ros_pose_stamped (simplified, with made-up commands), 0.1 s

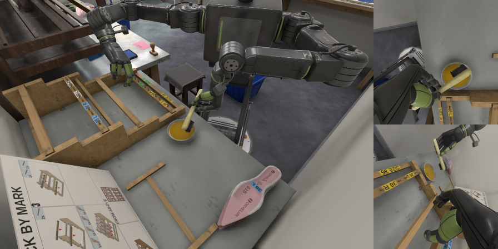R 390 -407 961, 34 -11 -93, 32 95 0, 64, tips 15 7 124, 23 86 125, 6 86 126, -10 40 66, -22 39 59. L 417 -87 933, -3 -81 -59, 6 -59 81, 3, tips 14 -39 124, 21 -58 127, 5 -57 124, -12 -56 120, -28 -65 110. Base. Camera 901 40 1387, -63 -21 -75, -31 95 -1
right_pose: {position: {x: 0.3899, y: -0.4066, z: 0.9615}, orientation: {x: 0.158, y: 0.971, z: -0.028, w: 0.180}}
right_gripper: {position: 0.0640}
right_thumb: {thumb_x: 0.0148, thumb_y: 0.0073, thumb_z: 0.1242}
right_index: {index_x: 0.0234, index_y: 0.0864, index_z: 0.1251}
right_middle: {middle_x: 0.0061, middle_y: 0.0861, middle_z: 0.1258}
right_ring: {ring_x: -0.0098, ring_y: 0.0401, ring_z: 0.0665}
right_little: {little_x: -0.0217, little_y: 0.0391, little_z: 0.0592}
left_pose: {position: {x: 0.4170, y: -0.0866, z: 0.9335}, orientation: {x: 0.891, y: 0.022, z: -0.028, w: 0.453}}
left_gripper: {position: 0.0034}
left_thumb: {thumb_x: 0.0139, thumb_y: -0.0395, thumb_z: 0.1242}
left_index: {index_x: 0.0214, index_y: -0.0585, index_z: 0.1273}
left_middle: {middle_x: 0.0047, middle_y: -0.0574, middle_z: 0.1243}
left_ring: {ring_x: -0.0120, ring_y: -0.0557, ring_z: 0.1197}
left_little: {little_x: -0.0279, little_y: -0.0648, little_z: 0.1096}
base: {forward: 0.0000, left: 0.0000, turn_left: 0.000}

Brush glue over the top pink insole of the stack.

right_pose: {position: {x: 0.3899, y: -0.4067, z: 0.9615}, orientation: {x: 0.158, y: 0.971, z: -0.028, w: 0.180}}
right_gripper: {position: 0.0644}
right_thumb: {thumb_x: 0.0148, thumb_y: 0.0072, thumb_z: 0.1248}
right_index: {index_x: 0.0235, index_y: 0.0868, index_z: 0.1259}
right_middle: {middle_x: 0.0061, middle_y: 0.0863, middle_z: 0.1258}
right_ring: {ring_x: -0.0098, ring_y: 0.0402, ring_z: 0.0666}
right_little: {little_x: -0.0215, little_y: 0.0391, little_z: 0.0592}
left_pose: {position: {x: 0.4027, y: -0.1016, z: 0.9331}, orientation: {x: 0.858, y: 0.065, z: -0.042, w: 0.508}}
left_gripper: {position: 0.0000}
left_thumb: {thumb_x: 0.0152, thumb_y: -0.0508, thumb_z: 0.1202}
left_index: {index_x: 0.0207, index_y: -0.0506, index_z: 0.1250}
left_middle: {middle_x: 0.0048, middle_y: -0.0540, middle_z: 0.1226}
left_ring: {ring_x: -0.0119, ring_y: -0.0543, ring_z: 0.1192}
left_little: {little_x: -0.0279, little_y: -0.0647, little_z: 0.1096}
base: {forward: 0.0001, left: 0.0000, turn_left: 0.000}
